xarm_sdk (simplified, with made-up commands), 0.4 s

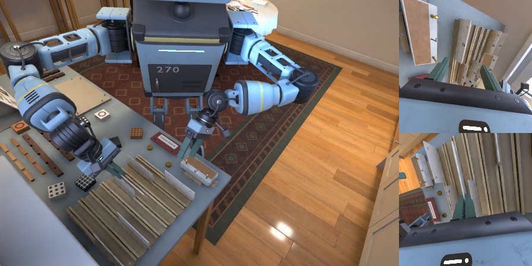R 542 -218 119, 1 46 -89, 66 -67 -34, 2. L 486 2 136, 45 -47 -76, 53 -55 65, 73. Base. Camera 993 -70 767, -69 14 -71, 12 99 8
right.set_servo_cartesian([541.7, -217.8, 118.6, -158.9, -18.3, 37.3])
right.set_gripper_position(18)
left.set_servo_cartesian([486.4, 1.8, 136.5, 139.8, 0.1, 43.9])
left.set_gripper_position(564)
base.move(0.0, 0.0, 0.0)

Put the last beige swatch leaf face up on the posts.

right.set_servo_cartesian([506.7, -119.5, 117.5, -139.8, -15.4, 31.7])
right.set_gripper_position(2)
left.set_servo_cartesian([486.7, 1.8, 137.2, 139.7, 0.2, 43.9])
